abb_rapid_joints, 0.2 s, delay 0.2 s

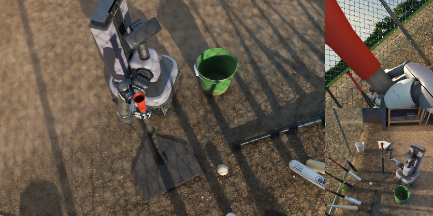R joints 156 82 105 96 -131 -91 107, 307 -492 755, 100 -2 2, -2 -100 0, 0, tips 11 38 102, 19 45 102, 2 40 103, -11 44 101. Torso joints 16. Camera 696 -1018 2029, -23 39 -89, 94 33 -10
MoveAbsJ [156.0,81.8,105.4,96.0,-131.2,-91.1,106.7], vmax, fine, tool0;
g_MoveTo 0.0;
Set_thumb [11.2,37.9,101.7];
Set_index [18.5,45.3,102.4];
Set_middle [2.2,39.7,103.1];
Set_ring [-10.8,43.6,101.3];
Set_torso [16.0];

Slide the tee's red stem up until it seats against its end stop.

MoveAbsJ [154.8,78.5,108.8,92.1,-132.3,-92.2,104.6], vmax, fine, tool0;
Set_thumb [17.8,64.2,86.2];
Set_index [17.0,33.8,97.4];
Set_middle [4.4,32.6,99.0];
Set_ring [-10.0,39.3,99.6];
